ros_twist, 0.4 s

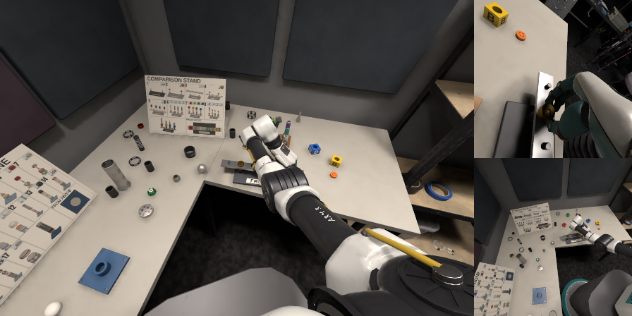R 501 -378 82, -1 0 -100, -74 -67 1, 16, tips 7 30 123, 24 64 125, 6 59 124, -10 43 56, -22 42 51. Base. Head -18 48. Camera 68 -27 736, 63 -21 -75, -31 -95 0

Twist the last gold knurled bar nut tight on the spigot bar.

twist: {linear: {x: 0.002, y: -0.001, z: 0.005}, angular: {x: 0.01, y: -0.01, z: 0.94}}
gripper: {position: 0.039}
thumb: {thumb_x: 0.018, thumb_y: -0.029, thumb_z: 0.003}
index: {index_x: -0.001, index_y: 0.020, index_z: 0.001}
middle: {middle_x: 0.000, middle_y: 0.038, middle_z: 0.002}
ring: {ring_x: 0.000, ring_y: -0.003, ring_z: 0.011}
little: {little_x: -0.001, little_y: -0.002, little_z: 0.007}
cmd_vel: {linear: {x: 0.000, y: 0.000}, angular: {z: 0.000}}
head: {pan: 0.00, tilt: 0.00}
